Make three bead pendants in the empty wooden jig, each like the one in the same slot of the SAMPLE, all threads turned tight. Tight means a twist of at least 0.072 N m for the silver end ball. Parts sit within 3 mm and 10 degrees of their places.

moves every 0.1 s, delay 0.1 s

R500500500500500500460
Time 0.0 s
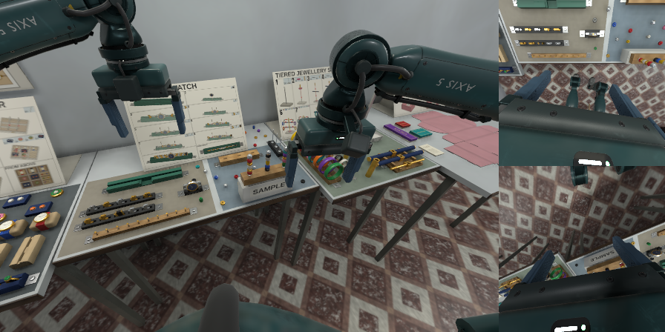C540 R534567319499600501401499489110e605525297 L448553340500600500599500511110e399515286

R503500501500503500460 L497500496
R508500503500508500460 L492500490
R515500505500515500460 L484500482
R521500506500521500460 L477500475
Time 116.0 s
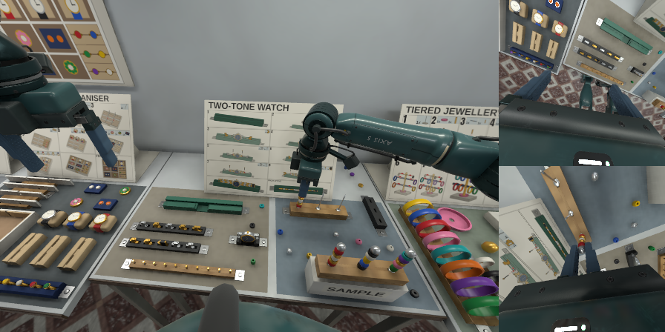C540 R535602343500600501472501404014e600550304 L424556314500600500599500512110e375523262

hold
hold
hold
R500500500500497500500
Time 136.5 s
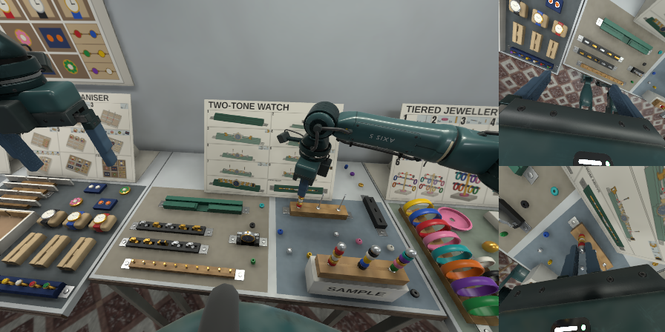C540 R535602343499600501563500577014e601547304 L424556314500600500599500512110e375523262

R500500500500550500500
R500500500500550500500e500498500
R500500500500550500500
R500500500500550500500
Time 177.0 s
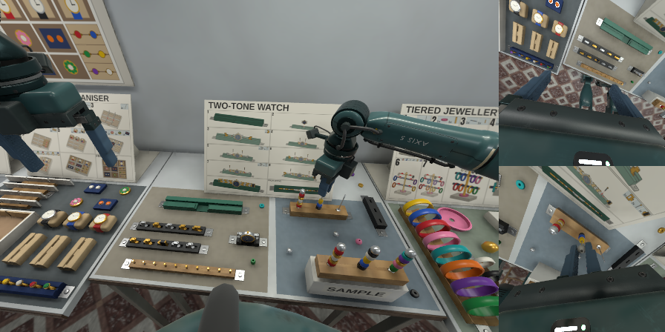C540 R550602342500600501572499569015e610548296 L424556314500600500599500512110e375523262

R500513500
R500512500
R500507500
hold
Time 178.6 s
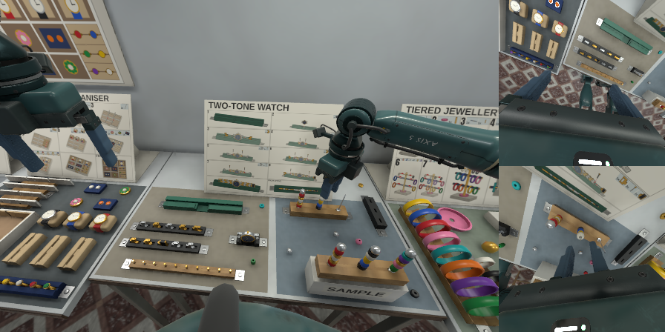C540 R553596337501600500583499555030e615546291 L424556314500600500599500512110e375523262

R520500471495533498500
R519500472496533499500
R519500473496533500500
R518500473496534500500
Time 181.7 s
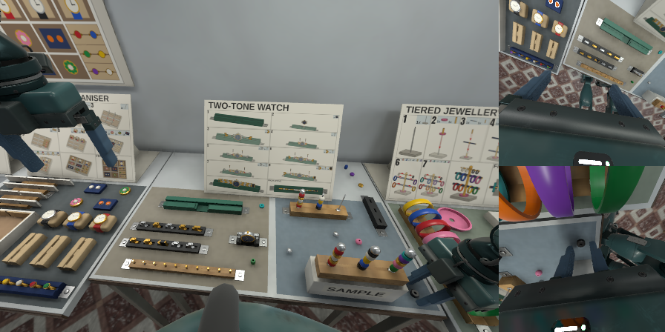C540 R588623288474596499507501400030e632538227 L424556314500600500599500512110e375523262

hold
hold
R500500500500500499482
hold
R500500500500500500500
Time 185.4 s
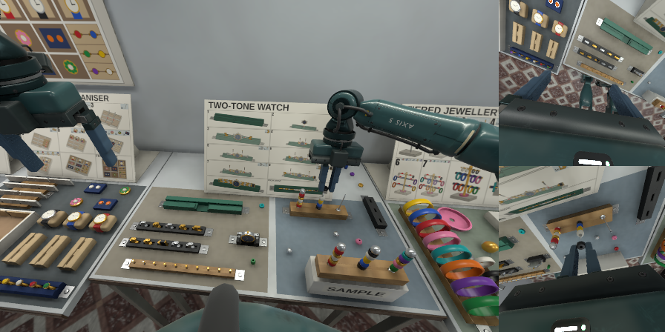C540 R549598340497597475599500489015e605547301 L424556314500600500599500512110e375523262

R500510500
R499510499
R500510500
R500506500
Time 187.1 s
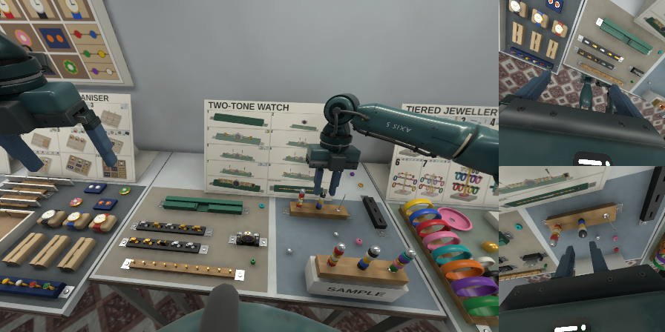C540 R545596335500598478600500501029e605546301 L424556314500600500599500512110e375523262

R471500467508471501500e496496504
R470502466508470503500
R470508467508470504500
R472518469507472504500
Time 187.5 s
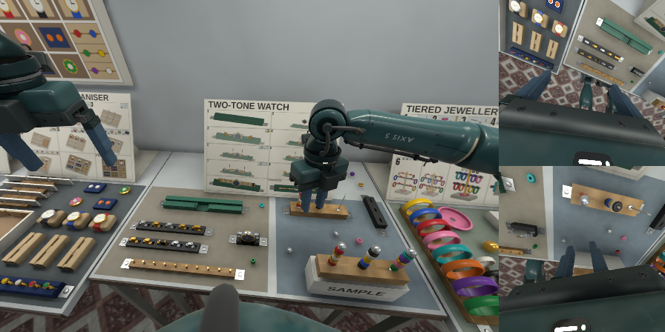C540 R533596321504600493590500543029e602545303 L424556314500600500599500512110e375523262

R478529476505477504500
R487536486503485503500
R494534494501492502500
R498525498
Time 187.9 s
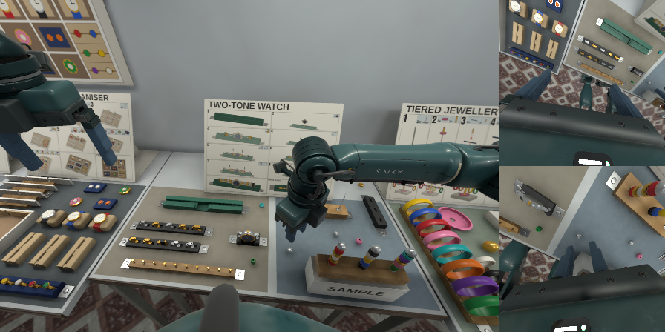C540 R525609312501600500573499568029e600553304 L424556314500600500599500512110e375523262

R500515500
R500506500501500500500
hold
hold
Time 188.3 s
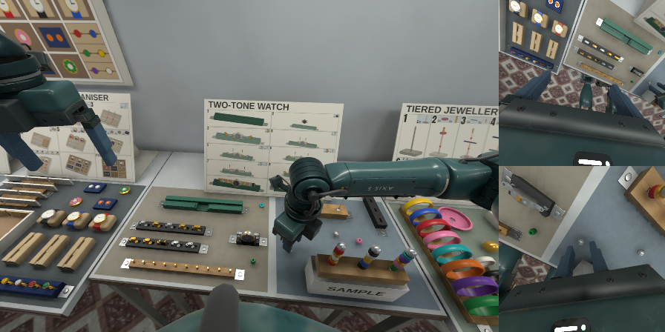C540 R524615312500600501572499569029e599555304 L424556314500600500599500512110e375523262

hold
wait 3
R500509499
R500518499499500501500
R499521499
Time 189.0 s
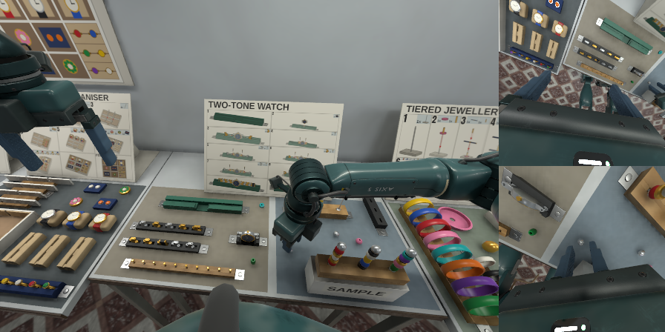C540 R524617311500600501572499569029e599556304 L424556314500600500599500512110e375523262

R500517500500500500500
R500510499
hold
hold
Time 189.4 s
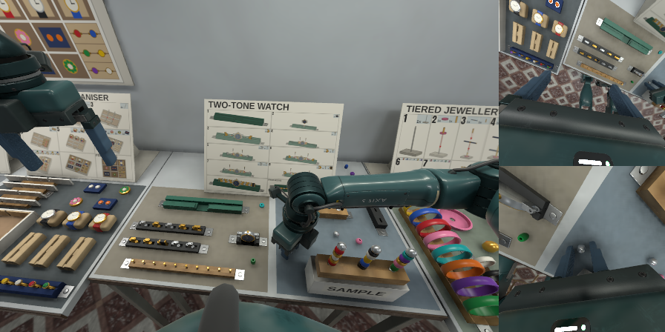C540 R524623311500600501572500569029e599559303 L424556314500600500599500512110e375523262

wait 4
R500500500500500500471
hold
hold
hold
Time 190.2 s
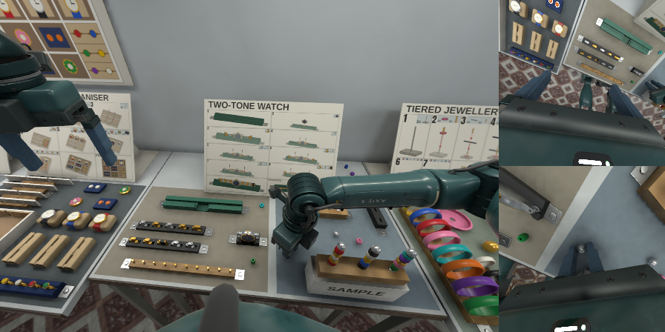C540 R524623311500600501572500569015e599559303 L424556314500600500599500512110e375523262

hold
hold
R500495500500499500500
R500486500500497500500
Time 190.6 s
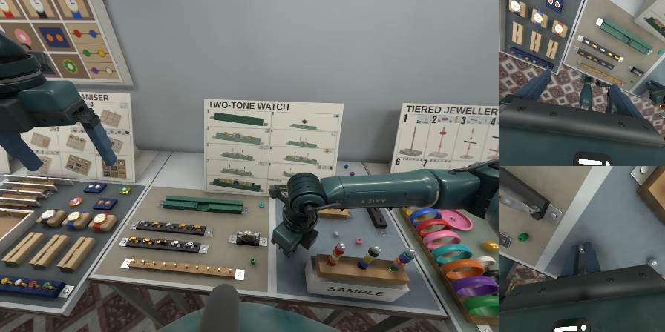C540 R524622311500600501572500570014e599558303 L424556314500600500599500512110e375523262

R500473501500492500500
R501461502500484500500e504477502
R504458505500476500500e504473501
R508463509500470500500
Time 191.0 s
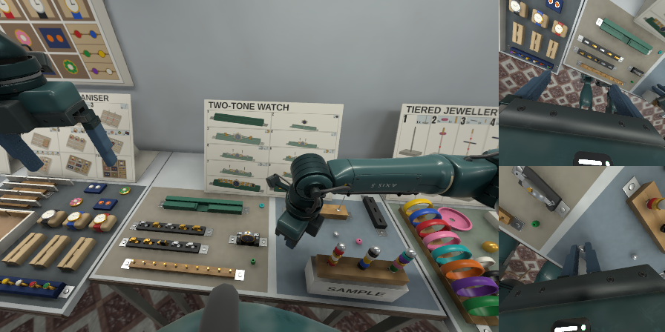C540 R525608312499600501554499584014e600550304 L424556314500600500599500512110e375523262

R512472513500467500500
R514480517500466500500
R516487519500465499500
R517492521500465499500
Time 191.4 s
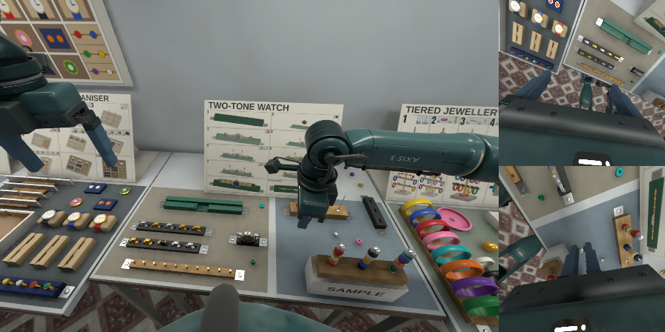C540 R531598319500600501506499600014e605545301 L424556314500600500599500512110e375523262

R517496521500465500500
R517498521500465500500
R518500521500465500500
R518500521500465500500
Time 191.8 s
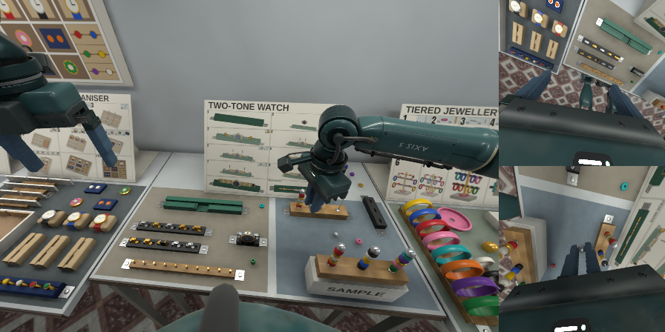C540 R539597329499600501455499589014e608545298 L424556314500600500599500512110e375523262

R519500522500467500500
R520500524501471499500
R519500523501478499500e502496498
R516500519500488500500
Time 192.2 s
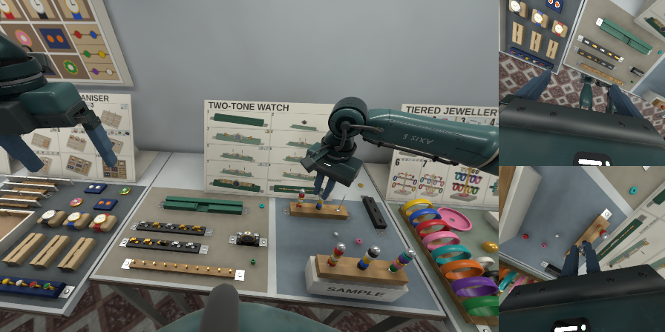C540 R547597339500600501422499563014e610544296 L424556314500600500599500512110e375523262

R511500513500495500500
hold
hold
hold
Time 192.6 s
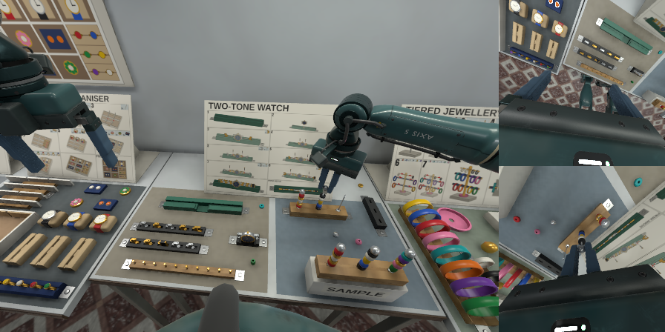C540 R550597342500600501419499559014e610544296 L424557314500600500599500512110e375524262

R500500500
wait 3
R500505500
R500510500500500501500
R500511500
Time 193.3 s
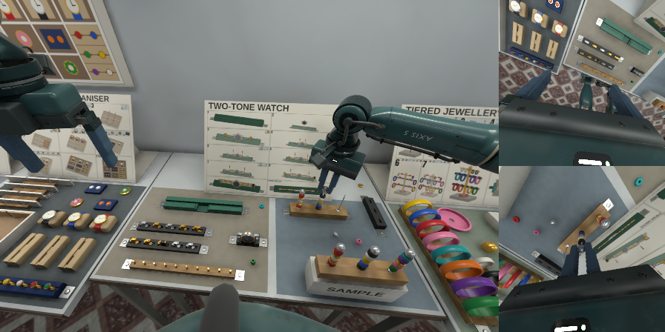C540 R550599342499600501419499559014e611545296 L424557314500600500599500512110e375524262

R500509500
hold
hold
hold
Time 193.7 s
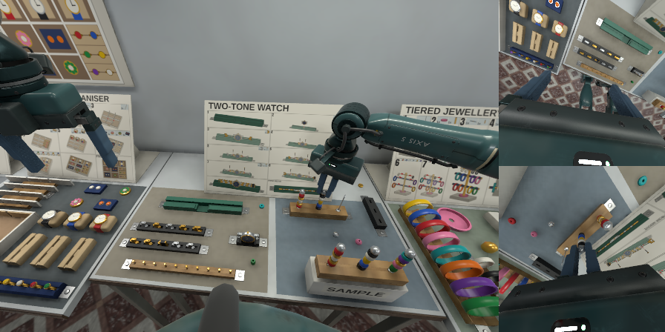C540 R550602342499600501419499559014e611546296 L424557314500600500599500512110e375524262

R500501500
R500503500500503500500
R500502500500522500500
R500502500500543500500
R500502500500553500500
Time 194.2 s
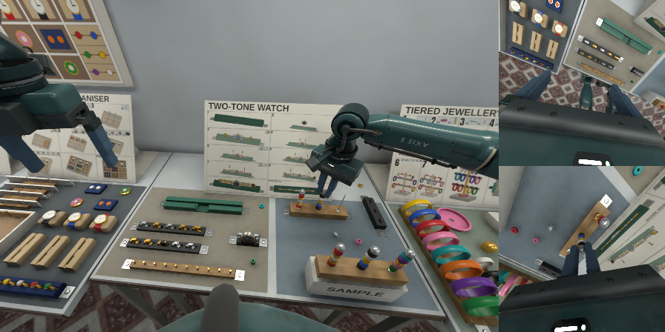C539 R550599345499600502443498582014e611544299 L425554318500600500599500512110e375521266

R500502500500554501500
R500502500500554501500e500499500
R500502500500555500500
R500502500500555500500
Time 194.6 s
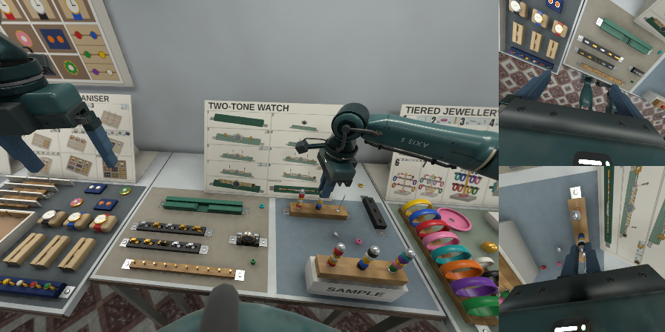C539 R550599345499600502520499598014e611544299 L425554318500600500599500512110e375521266

R500502500500555500500
R501502499500555500500
R501502499500554500500
R500502499499554500500e499499501
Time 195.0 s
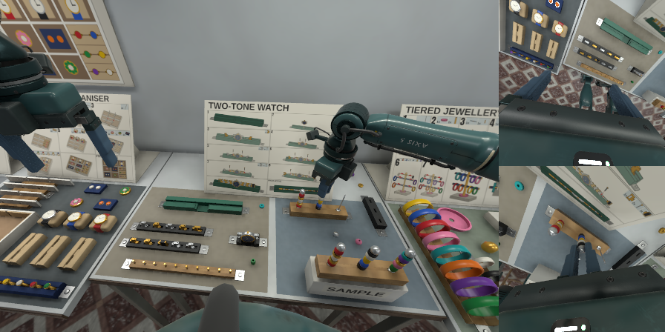C539 R550599345500600502585499553014e611545299 L425554318500600500599500512110e375521266

R500502500499555500500
R500502500500555500500
R500502499500554500500
R500502499500554501500
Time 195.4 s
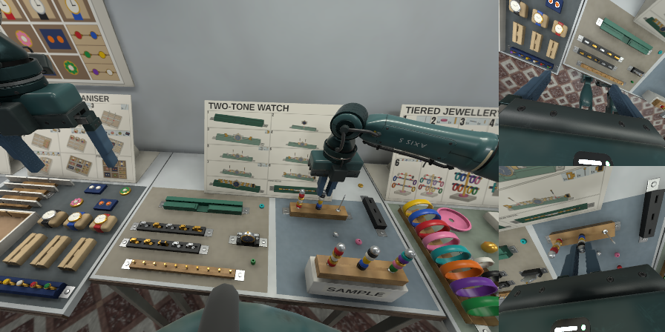C539 R550599345500600501597500475014e611545299 L425554318500600500599500512110e375521266

R500502500500555501500e500499500
R500502500500555500500
R500502500500555500500
R500502500500555500500
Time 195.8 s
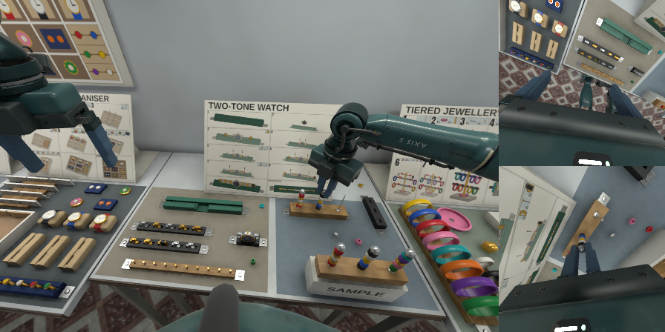C539 R550599345500600501548501412014e611545299 L425554318500600500599500512110e375521266

R501502500500554500500
R501502500500554501500
R501502500500551501500
R500502500499532500500
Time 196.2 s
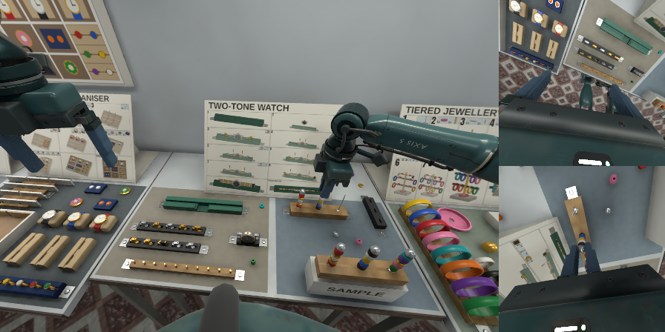C539 R550599345499600501471501404014e611546299 L425554318500600500599500512110e375521266

R500502500499512500500
Re499497501
hold
hold
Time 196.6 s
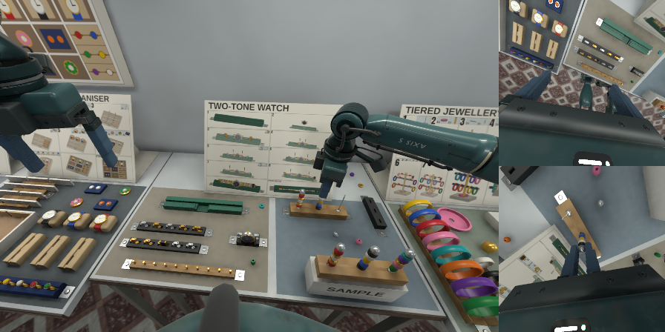C540 R549602342499600501462500408014e610548296 L424556314500600500599500512110e375523262

R501502499500500500510
R501502499500500500509
hold
hold
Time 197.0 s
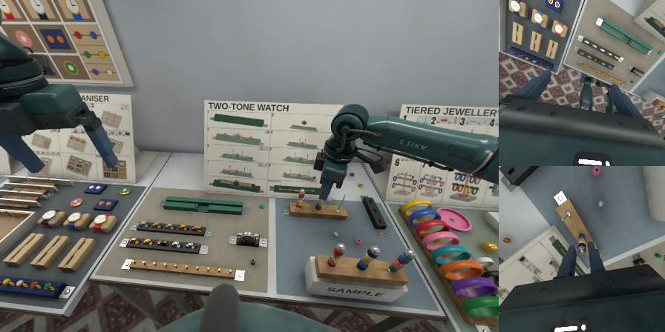C540 R550603342499600501462500408023e610549296 L424557314500600500599500512110e375524262

R500499500500497500500
R500500500500478500500
R500500500500459500500
R500500500500450500500
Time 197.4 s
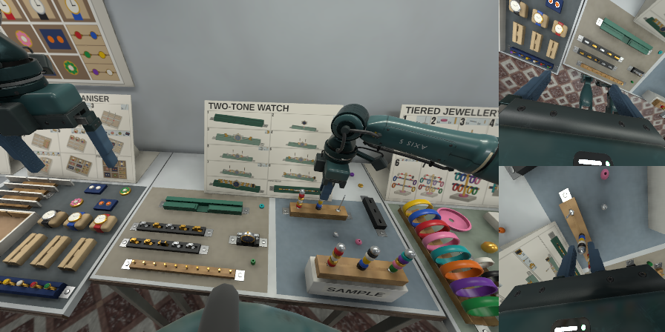C540 R550603342499600501493500400023e610549296 L424557314500600500599500512110e375524262

R500500500500448500500
R500500500500448500500
R500500501500448500500e501496500
R500500501501447500500
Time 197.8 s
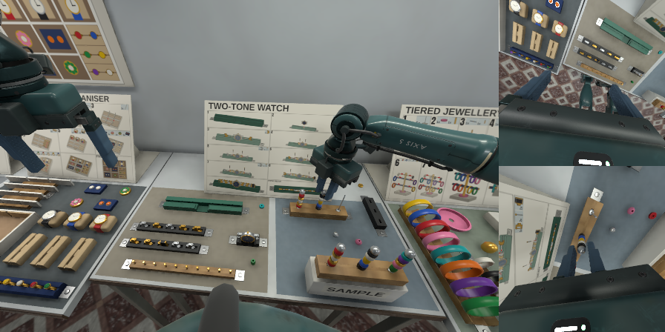C540 R550603342499600500565501424023e610548296 L424557314500600500599500512110e375524262

R500500500500447500500
R500500499500448500500
R500500500500448500500
R500500500500448500500
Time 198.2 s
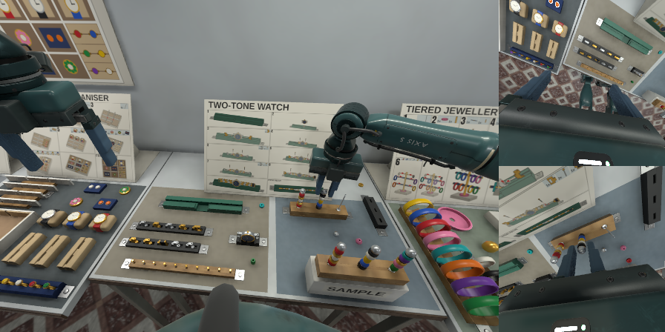C540 R550602342500600501600500493023e610547296 L424556314500600500599500512110e375523262

R500500500500448500500
R500500500500448500500e499496501
R500500500500448500500
R500500500500448500500
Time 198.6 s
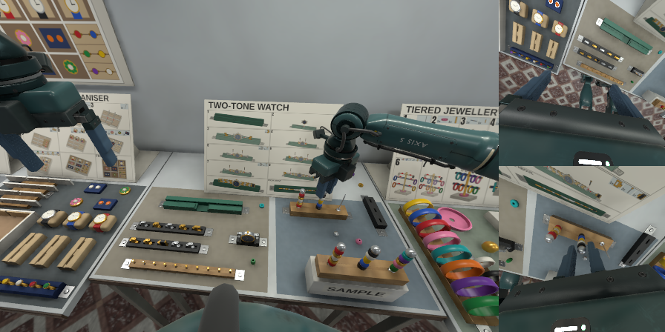C540 R550602342500600501575499566023e610546296 L424556314500600500599500512110e375523262

R500501500500447500500
R500500500500447500500
R500500500500448500500
R500500500500448500500
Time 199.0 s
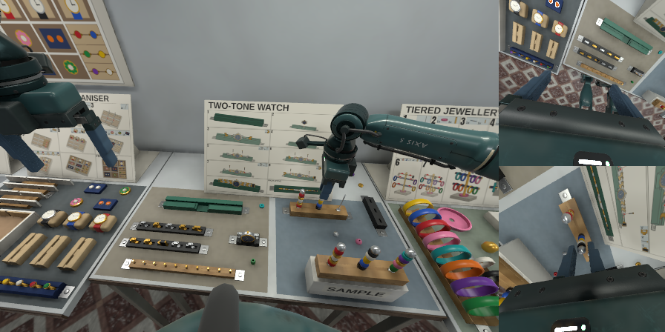C540 R550602342500600501506499600023e610547296 L424556314500600500599500512110e375523262

R500500500500448500500e500497500
R500500500500448500500
R500500500500448500500
R500500500500448500500
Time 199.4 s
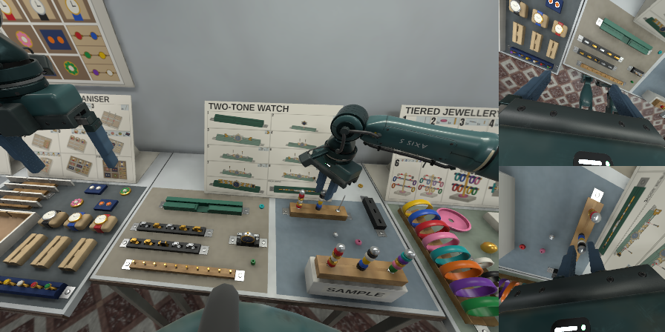C540 R552598343499600501434499575023e612543296 L426552316500600500599500511110e376519264

R500500500500448500500
R500500500500448500500
R500500500500448500500e499497501
R500500500500448500500
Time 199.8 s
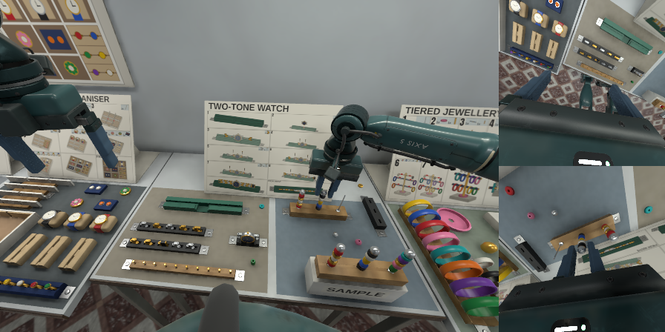C540 R552598343499600501400499507023e612542296 L426552316500600500599500511110e376519264

R500500500500447500500
R500500500500447500500
R500500500500451500500
R500500500500470499500
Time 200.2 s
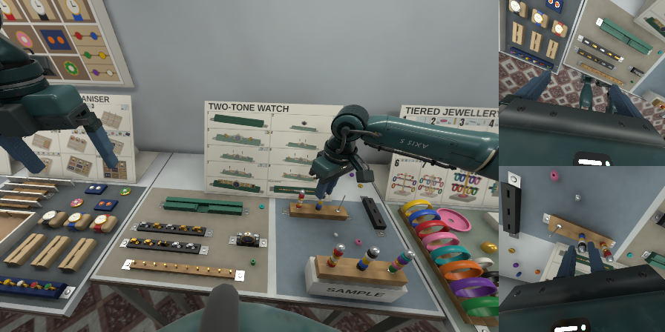C540 R552599343499600501424500435023e612542296 L426553316500600500599500511110e376519264

hold
R500500500500499500500
R500500500500500500477
hold
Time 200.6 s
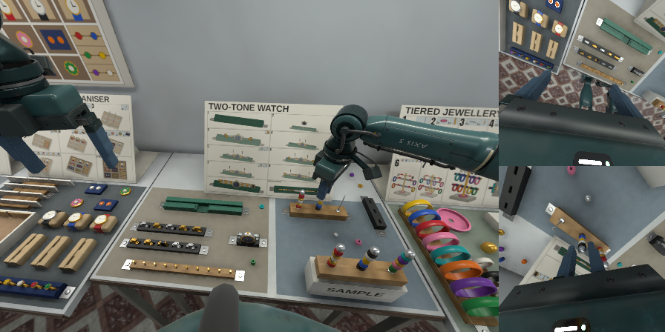C540 R552599343500600501430500428019e612542296 L426553316500600500599500511110e376519264

hold
hold
R500500500500504500500
R500500500500522500500
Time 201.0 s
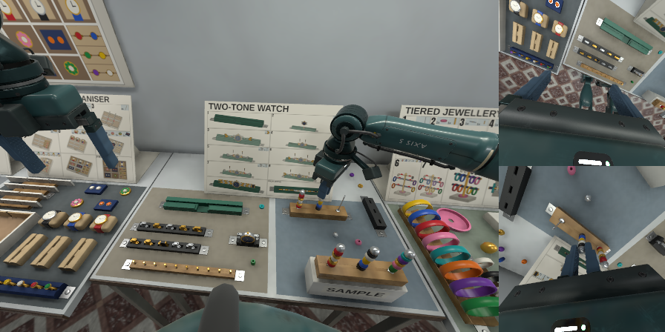C540 R552599343500600501428500430014e612542296 L426552316500600500599500511110e376519264

R500500500500541501500e500499500
R500500500500550501500
R500500500500552500500
R500500500500552500500
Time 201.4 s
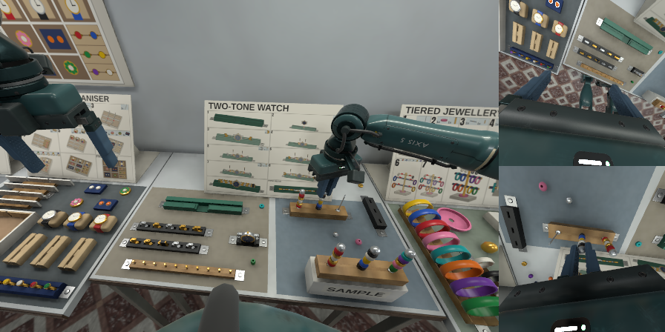C540 R550603342499600501400499491014e610546296 L424557314500600500599500512110e375524262

R499500500500552500500e499498501
R500500500500553500500
R500500500500553500500
R500500500500552501500
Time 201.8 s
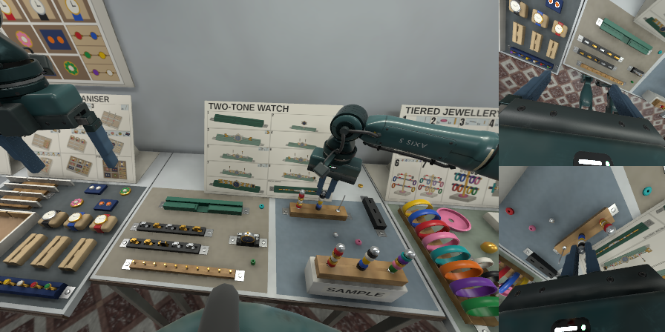C540 R552598343500600501424499565014e612542296 L426552316500600500599500511110e376519264

R500500500501552500500
R500500500501552500500
R500500500500552500500e499498501
R500500501500553500500
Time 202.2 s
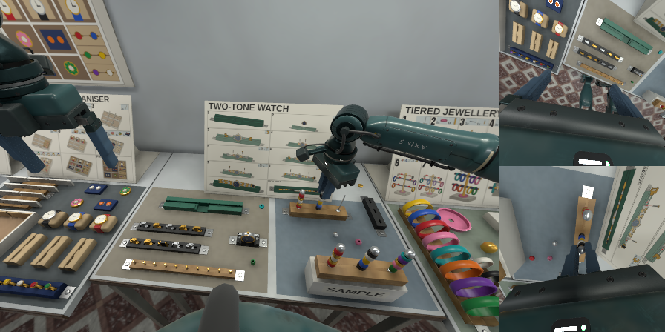C540 R552598342500600501492499600014e612543296 L426552316500600500599500511110e376519264

R500500501500553500500
R500500500501552500500
R500499500501552500500
R500499500500552500500
